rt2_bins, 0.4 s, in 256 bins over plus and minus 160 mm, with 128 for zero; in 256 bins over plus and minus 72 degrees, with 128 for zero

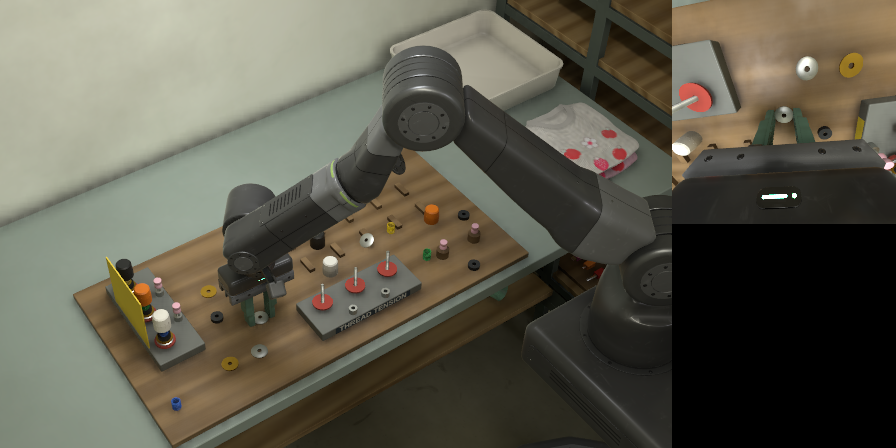R 457 436 806, 0 0 -100, 5 100 -1, 26. Base. Camera -524 936 2091, 59 -39 -70, -55 -83 0

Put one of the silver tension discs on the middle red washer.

0 122 110 175 128 128 130 205 128 128 128
